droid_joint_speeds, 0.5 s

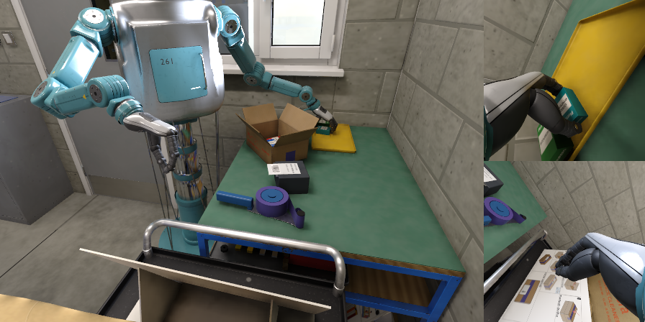R joints 45 36 -41 93 49 -53 -14, 584 -182 1092, 35 -3 -94, 66 71 22, 0, tips 15 41 124, 22 51 125, 5 50 125. L joints -19 31 42 65 33 -34 -16, 176 716 842, -16 21 -97, -81 -59 0, 69, tips 15 -5 124, 21 -89 125, 4 -89 125. Torso joints 473. Base. Camera 1150 -269 1409, -78 39 -49, 46 89 -3

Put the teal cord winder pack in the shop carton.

[0.00, 0.00, 0.00, 0.00, 0.00, 0.00, 0.00, 1.00, 0.000, 0.000, 0.000, 0.000, 0.000, 0.000, 0.000, 0.000, 0.000, 0.00, 0.00, 0.00, 0.00, 0.00, 0.00, 0.00, 0.46, 0.003, -0.026, -0.002, 0.000, 0.016, 0.000, 0.000, 0.006, -0.001, 0.000, 0.000, 0.000, 0.000]
